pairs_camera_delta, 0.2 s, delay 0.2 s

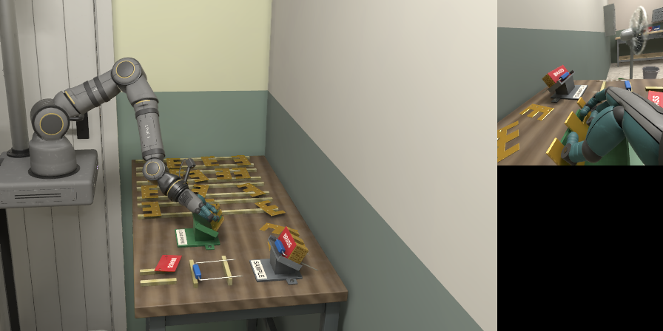R -83 139 1631, 79 51 33, 18 33 -93, 19, tips 14 17 91, 14 60 92, 5 37 62. Base. Camera 1626, 3 -93 -36

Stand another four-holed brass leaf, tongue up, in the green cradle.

position x=-10 y=-10 z=-6 rotation rx=+0.4 ry=-0.2 rz=+0.6 grip=+1 thumb thumb_x=+0 thumb_y=+0 thumb_z=+0 index index_x=+0 index_y=+0 index_z=+0 middle middle_x=+0 middle_y=+0 middle_z=+0 | base forward=+0 left=+0 turn_left=+0.0
